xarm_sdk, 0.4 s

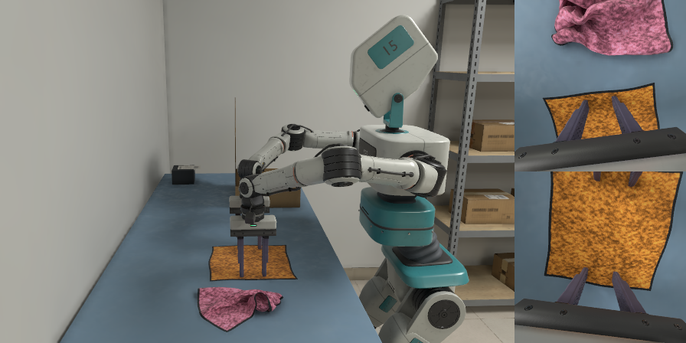R 518 0 14, 0 0 -100, 100 4 0, 56. L 510 196 14, 0 0 -100, 100 4 0, 54. Base. Camera 527 1413 611, -2 -97 -24, -100 2 0
right.set_servo_cartesian([518.5, 0.5, 13.6, -179.9, -0.1, 92.3])
right.set_gripper_position(372)
left.set_servo_cartesian([509.6, 196.4, 13.6, -180.0, 0.0, 92.4])
left.set_gripper_position(355)
base.move(0.0, 0.0, 0.0)

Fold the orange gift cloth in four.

right.set_servo_cartesian([518.4, 0.4, 10.6, -179.8, -0.1, 92.3])
right.set_gripper_position(352)
left.set_servo_cartesian([509.7, 196.3, 10.9, -179.8, 0.0, 92.5])
